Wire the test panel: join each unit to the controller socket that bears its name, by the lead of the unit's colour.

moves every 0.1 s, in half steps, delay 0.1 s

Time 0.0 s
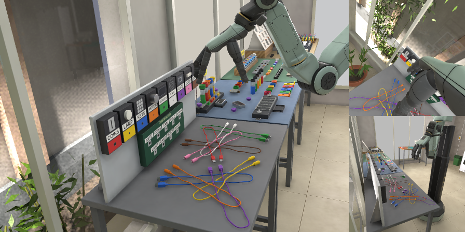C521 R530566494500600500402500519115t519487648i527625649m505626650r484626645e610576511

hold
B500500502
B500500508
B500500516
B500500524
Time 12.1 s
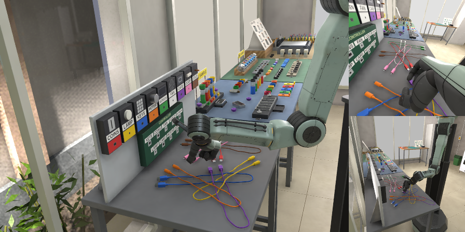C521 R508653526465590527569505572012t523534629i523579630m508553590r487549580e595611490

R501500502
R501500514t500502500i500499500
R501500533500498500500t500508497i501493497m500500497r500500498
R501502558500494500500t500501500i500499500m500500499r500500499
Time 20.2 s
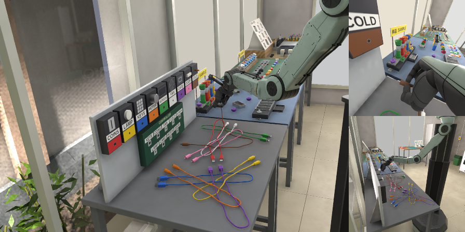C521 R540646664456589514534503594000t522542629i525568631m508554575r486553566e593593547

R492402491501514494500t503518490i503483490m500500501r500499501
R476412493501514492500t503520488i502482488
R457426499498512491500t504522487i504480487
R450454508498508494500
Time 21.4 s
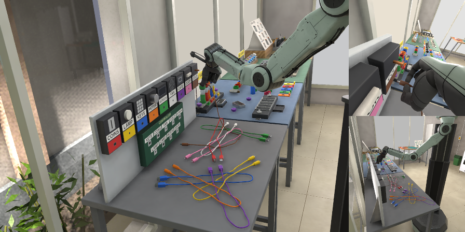C521 R528621665464591519547500588000t522542629i525567631m508554574r486553566e581584553

R496498501
R491498505m500500501r500499501
R488498507
R485498507
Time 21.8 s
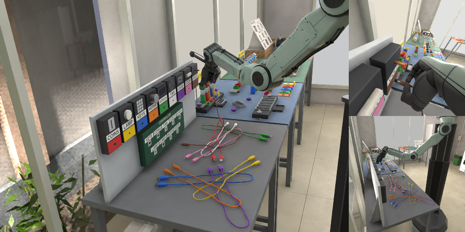C521 R526621666464591519547500588000t522542629i525567631m508554575r486552567e580583554

R485498507
R489498506
R493498504
R493498504t502513494i502488493
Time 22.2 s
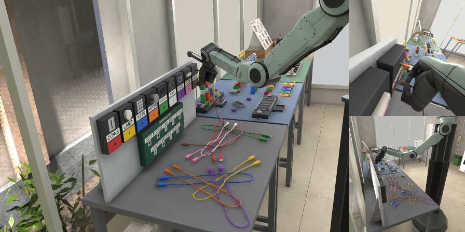C521 R524621667465592519547500588000t521542629i525567631m508554575r486552567e579581555

Rt504515493i503486492
Rt504517491i503484490
Rt504519490i503482489
Rt504521488i501481487
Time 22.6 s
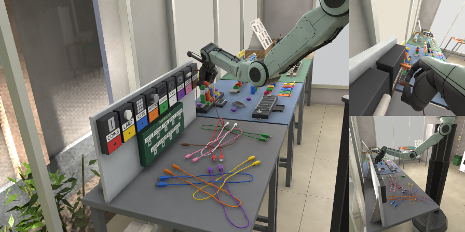C521 R524621668464592519548500588000t521543629i528568631m508554575r486552567e578580556

Rt505522487i502480486
hold
hold
R497500503
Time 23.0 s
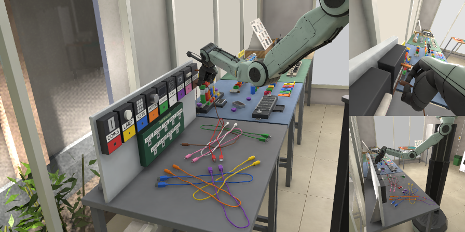C521 R524621668464591519547500588000t521543628i525568631m508554575r486552567e578580555

hold
R496500501
hold
R494500502
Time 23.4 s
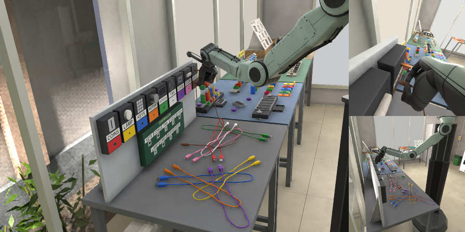C521 R524621668464591519547500588000t521543628i525568631m508554575r486552567e578580556

hold
hold
R494498502t505523486i504478485
R491496502499502498500t506524485i505477484
R486494501
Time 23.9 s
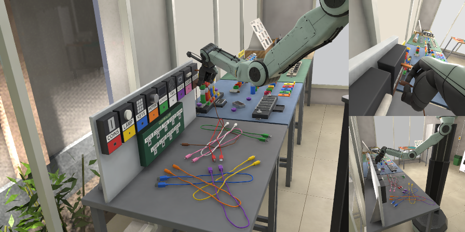C521 R524621668464592519548500588000t521543628i525568631m508554575r486552567e578579556

R481494502499502498500
R480494504500502500500
R475494505502502499500
R474496506
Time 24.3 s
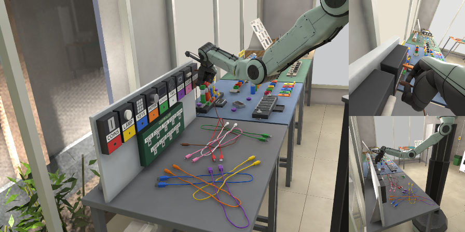C521 R523621668466592519549501587000t520543628i524568631m508554575r486552567e576578557

R474496506
hold
hold
R480496501
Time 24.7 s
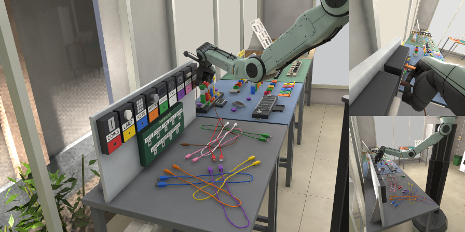C521 R522621669467592519550500587000t520543628i524568631m508554575r486552567e575577557

R484496500t505521489i504480487
R492498499t504516491i503483489
R497498500t504513494i503487492
R499498498t503511494i501488493
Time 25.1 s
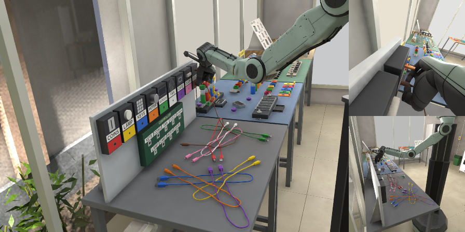C521 R522621669466592519550500587000t521543628i527568631m508554575r486552567e576578557

R500498497t502509495i499490494
R500498497t502508496
Ri502491495
R502498499t502507497i502492496
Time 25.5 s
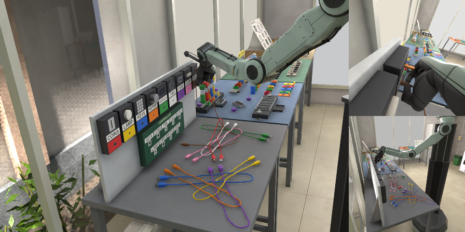C521 R522621669466592519550500587000t521543629i524568631m508554575r486552567e576578557

hold
Rt501506498i501494497
Rt501504498i500496498
R500498497t501503498i500497498m500499502r500499502
Rm500499503r500499503
Rm500499503
Rm500500502
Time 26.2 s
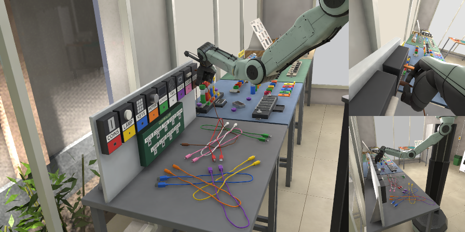C521 R522621668466592519550500587000t522542629i525568631m508553578r486551570e576578557

hold
Ri501496498m500500501r500500501
Rt500502499i500498499
Rt499500500i499500500m500500499r500500499
Rt500499500i500501500m500500499r500500499
hold
Rt500499500i500501500
Rt500498500i500501500
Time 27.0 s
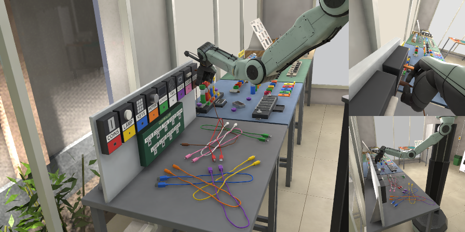C521 R522621668466592519550500587002t522541629i525570631m508553579r486551570e576578557

Rt500495500i499506500m500500501r500500501
Rt500494500i499508499m500499505r500499505
Rt500497500i499505499m500500507r500499506
Rm500500507r500499506
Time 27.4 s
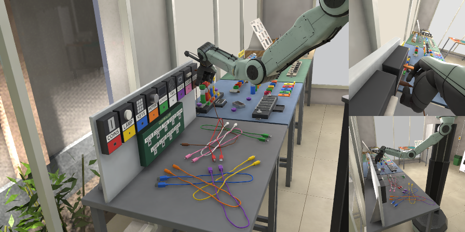C521 R522621668466592519550500587009t522536629i524575631m508553580r487550572e576578557

Rm500500505r500499505
Rm500500503
R503496497m500500502
R507494496
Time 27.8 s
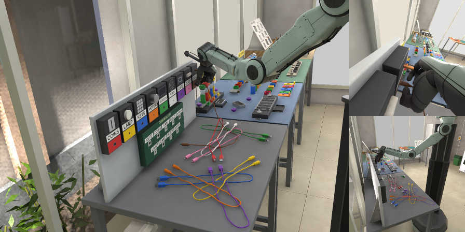C521 R522621668466592519550500587010t522536629i523577631m508552588r487549579e576578557

R518488490m500500501
R529478484
R537472470
R540474451500498500500
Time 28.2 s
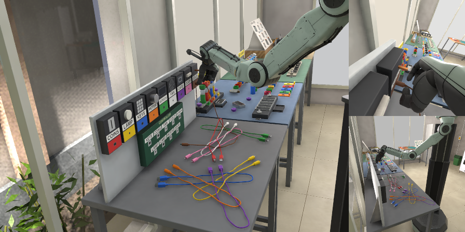C521 R526618666466592520550500587010t522536629i523577631m508552589r487549579e579582555

R538482433498496501500
R534490418498494501500
R526500409500494500500
R514514403500494500500
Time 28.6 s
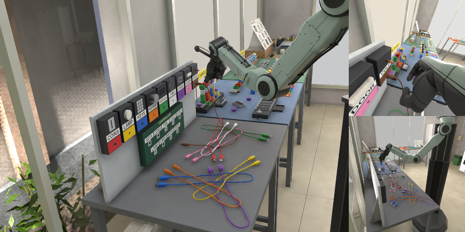C521 R534613652465592519547500588010t522536629i523577631m508552589r487549579e586593544

R498528403498492501500
R479548408498492501500
R469562415500492500500
R464570421500494500500
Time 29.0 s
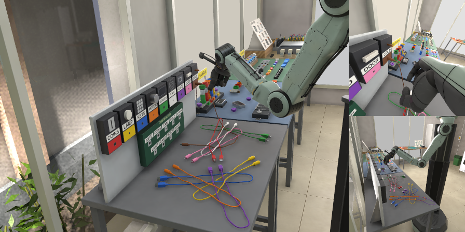C521 R533621629463591518542500591010t522536629i523577631m508552589r487549579e593605524

R463572424498494501500
R466574424498492501500
R466574424500492503500
R463574427500492503500
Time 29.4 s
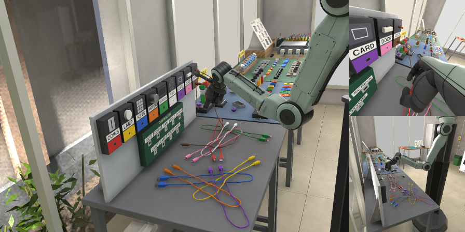C521 R525637612462591516537500593010t522536629i523577631m508552589r487549579e597610512

R458574433500494500500
R450576443500494500500
R445576455500492503500
R448572468500494503500
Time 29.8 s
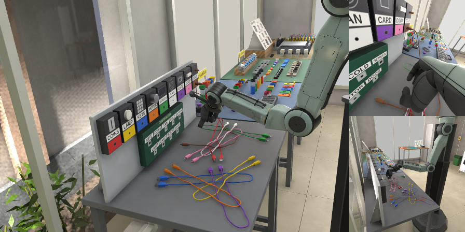C521 R515654598461591514533499594010t522536629i523577631m508552589r487549579e598611506

R458560480500496503500
R477542491
R490524498500498500500
hold
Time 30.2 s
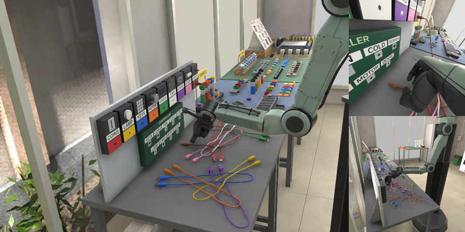C521 R507666594459590513530500595010t522536629i523577631m508552589r487549579e595610507

hold
R493502504
R482504507500502500500
R472508510500504500500
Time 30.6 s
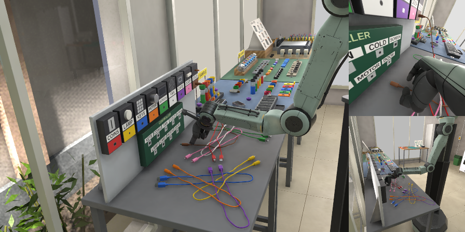C521 R506667594460591513530500595010t522536629i523577631m508552589r487549579e593610508

R465514511500504500500
R469520510
R482524507500502500500
R494524502
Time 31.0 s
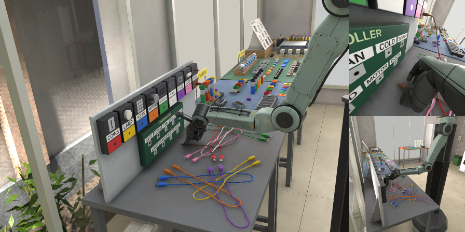C521 R499670597460591514532500595010t522536629i523577631m508552589r487549579e587607512

R500522500
R502516499
R500508500
hold
